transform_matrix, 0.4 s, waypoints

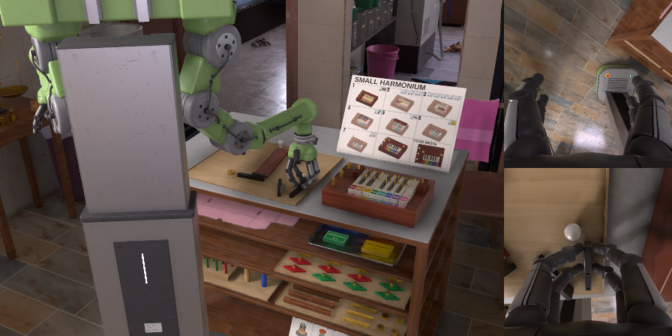R 317 -458 812, 0 0 -100, -56 -83 0, 11, tips 19 -13 147, 18 14 147, -18 13 147, -18 -15 146. L 398 349 1011, 0 0 -100, 0 -100 0, 126, tips 18 74 147, 18 -74 147, -18 -74 147, -18 74 147. Base. Camera -1350 -281 1715, 89 0 -45, -2 -100 -4
right matrix: 0.826 -0.564 -0.003 0.317 -0.564 -0.826 0.000 -0.458 -0.002 0.001 -1.000 0.812; gripper: 0.011; thumb: 0.019 -0.013 0.147; index: 0.018 0.014 0.147; middle: -0.018 0.013 0.147; ring: -0.018 -0.015 0.146
left matrix: 1.000 -0.001 -0.001 0.398 -0.001 -1.000 0.001 0.349 -0.001 -0.001 -1.000 1.011; gripper: 0.126; thumb: 0.018 0.074 0.147; index: 0.018 -0.074 0.147; middle: -0.018 -0.074 0.147; ring: -0.018 0.074 0.147
base: 0.000 0.000 0.000

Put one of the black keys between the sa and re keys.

right matrix: 0.826 -0.563 -0.001 0.317 -0.563 -0.826 -0.001 -0.458 -0.001 0.002 -1.000 0.812; gripper: 0.000; thumb: 0.019 -0.004 0.142; index: 0.018 -0.001 0.140; middle: -0.018 -0.002 0.140; ring: -0.018 0.000 0.141
left matrix: 1.000 -0.001 0.000 0.398 -0.001 -1.000 0.001 0.349 0.000 -0.001 -1.000 1.011
